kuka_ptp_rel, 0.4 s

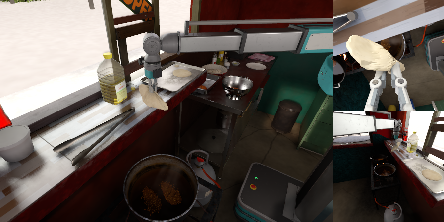R joints -42 215 215 0 -89 -122, 733 607 1238, 2 0 -100, -28 -96 -1, 6. Torso joints 933. Camera 271 1164 1628, 47 -67 -57, -82 -57 0

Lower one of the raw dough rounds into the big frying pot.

PTP_REL {A1 -4.42, A2 5.4, A3 5.4, A4 -0.11, A5 0.80, A6 -11.86}
GRIP(7.6)
